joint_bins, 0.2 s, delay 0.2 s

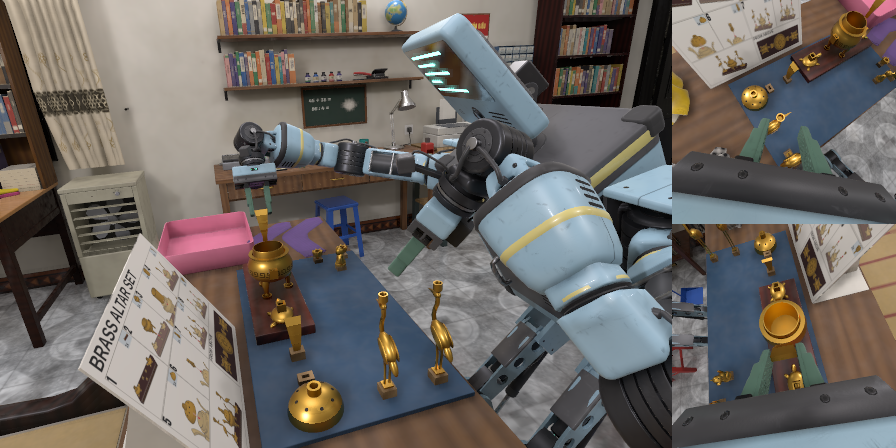R joints 126 50 -73 57 -63 100 -74, 610 -363 223, 1 58 -82, 100 -1 0, 33. L joints 111 42 -42 130 87 -99 -144, 446 134 266, 40 -40 -82, -71 -71 0, 40. Torso joints 328. Base. Camera 695 637 533, -26 -90 -34, -95 29 -5

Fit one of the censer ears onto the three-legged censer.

128 128 128 128 128 128 127 0 128 128 128 128 128 128 128 94 128 128 128 128
